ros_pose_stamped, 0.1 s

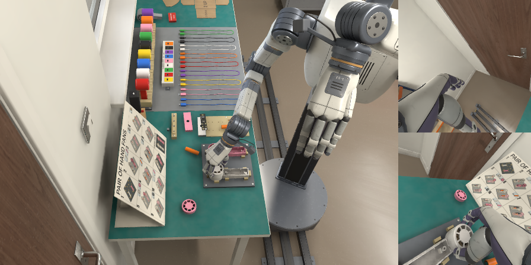R 371 -325 65, 1 1 -100, 87 -49 1, 49, tips 14 11 124, 24 75 125, 5 76 123, -10 43 56, -22 42 51. L 597 -67 757, 0 0 -100, -100 0 0, 96, tips 15 12 123, 21 -106 124, 4 -106 125, -13 -107 122, -28 -104 102. Base. Camera 1110 -102 1342, -55 -23 -80, -41 91 2
right_pose: {position: {x: 0.3707, y: -0.3251, z: 0.0651}, orientation: {x: -0.862, y: -0.506, z: -0.007, w: 0.001}}
right_gripper: {position: 0.0494}
right_thumb: {thumb_x: 0.0140, thumb_y: 0.0111, thumb_z: 0.1242}
right_index: {index_x: 0.0237, index_y: 0.0749, index_z: 0.1249}
right_middle: {middle_x: 0.0053, middle_y: 0.0761, middle_z: 0.1235}
right_ring: {ring_x: -0.0105, ring_y: 0.0425, ring_z: 0.0556}
right_little: {little_x: -0.0221, little_y: 0.0415, little_z: 0.0506}
left_pose: {position: {x: 0.5975, y: -0.0674, z: 0.7572}, orientation: {x: 0.707, y: -0.707, z: 0.000, w: 0.000}}
left_gripper: {position: 0.0960}
left_thumb: {thumb_x: 0.0150, thumb_y: 0.0120, thumb_z: 0.1231}
left_index: {index_x: 0.0211, index_y: -0.1057, index_z: 0.1242}
left_middle: {middle_x: 0.0040, middle_y: -0.1062, middle_z: 0.1253}
left_ring: {ring_x: -0.0126, ring_y: -0.1069, ring_z: 0.1215}
left_little: {little_x: -0.0282, little_y: -0.1044, little_z: 0.1022}
base: {forward: 0.0000, left: 0.0000, turn_left: 0.000}

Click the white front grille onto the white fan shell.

right_pose: {position: {x: 0.3683, y: -0.3251, z: 0.0691}, orientation: {x: -0.862, y: -0.506, z: -0.003, w: 0.004}}
right_gripper: {position: 0.0349}
right_thumb: {thumb_x: 0.0150, thumb_y: 0.0251, thumb_z: 0.1232}
right_index: {index_x: 0.0227, index_y: 0.0689, index_z: 0.1239}
right_middle: {middle_x: 0.0053, middle_y: 0.0701, middle_z: 0.1225}
right_ring: {ring_x: -0.0107, ring_y: 0.0428, ring_z: 0.0553}
right_little: {little_x: -0.0214, little_y: 0.0407, little_z: 0.0512}
left_pose: {position: {x: 0.5973, y: -0.0681, z: 0.7576}, orientation: {x: 0.707, y: -0.707, z: 0.000, w: 0.000}}
base: {forward: -0.0002, left: -0.0002, turn_left: 0.000}
